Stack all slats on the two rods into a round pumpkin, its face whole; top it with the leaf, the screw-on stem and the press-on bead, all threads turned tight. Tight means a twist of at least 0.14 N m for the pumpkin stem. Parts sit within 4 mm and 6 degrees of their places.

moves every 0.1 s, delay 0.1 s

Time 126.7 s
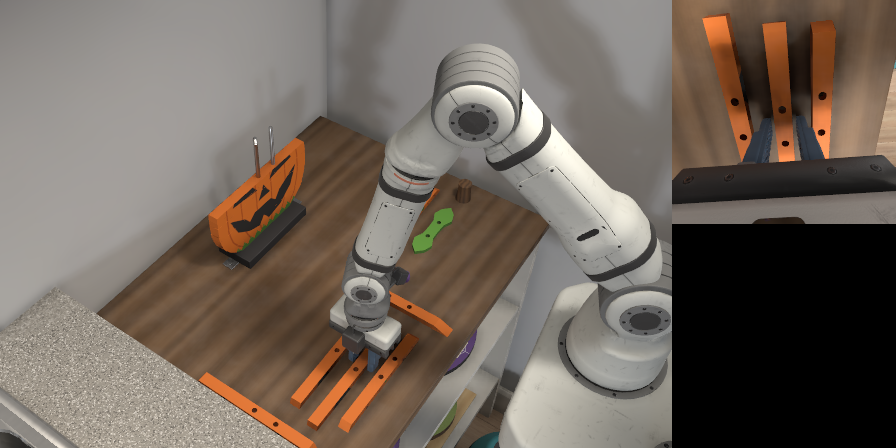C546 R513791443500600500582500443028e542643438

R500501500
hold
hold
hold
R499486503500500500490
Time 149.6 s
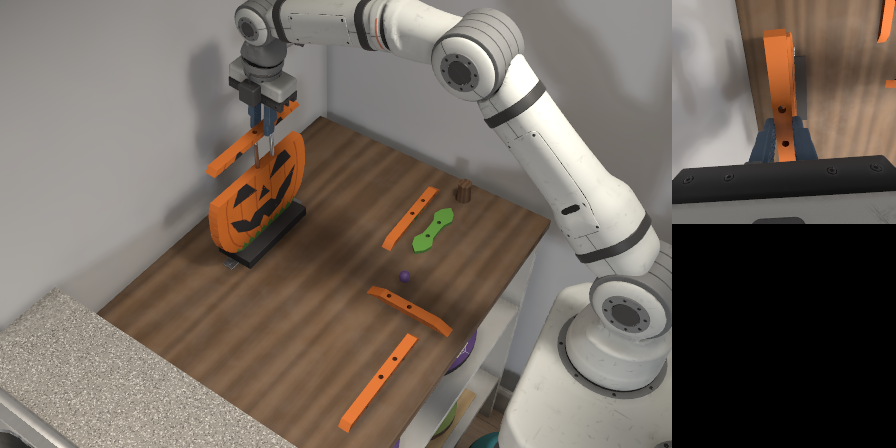C546 R468729525492600505582509443019e547651469

R502506499
R502505499
R501506499498500497500
R501510500495500492500
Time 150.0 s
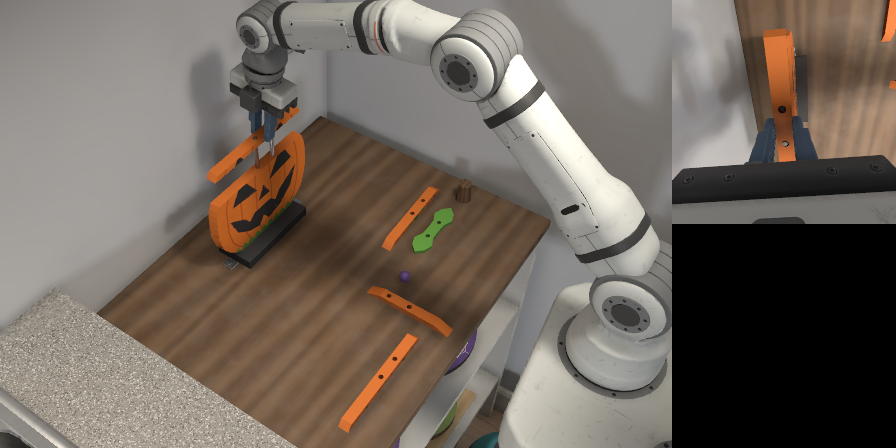C546 R468732525492599506581510443019e547651469

R500520500494500491500
R500532500
R500531500
R500520500
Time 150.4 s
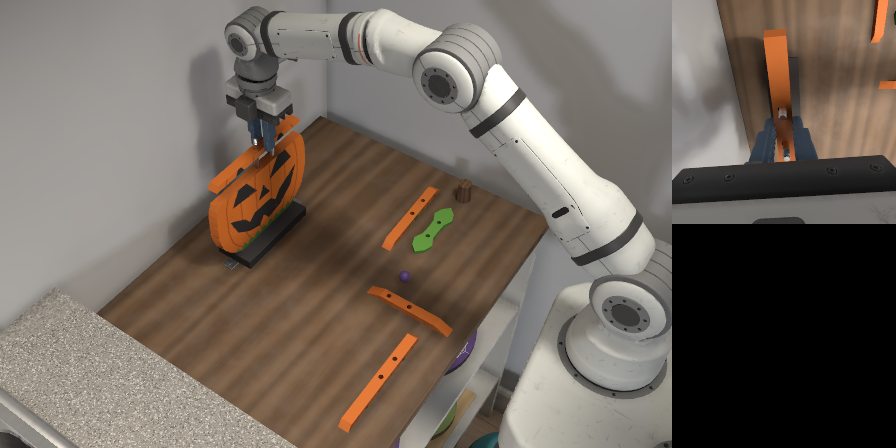C546 R468740525501600499582499442019e542659473

R500509500500500500510
R500503500500500500509
hold
hold
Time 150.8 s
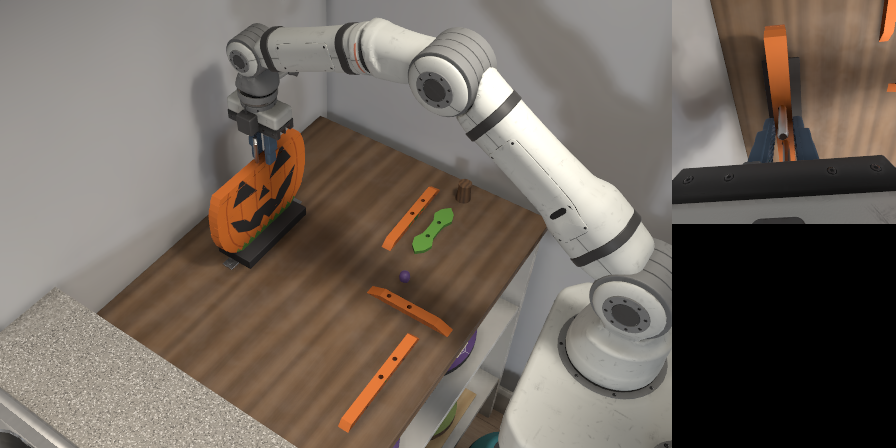C546 R468746525501600500582499442025e541661474

hold
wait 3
R500484500
R500468500
R500453500
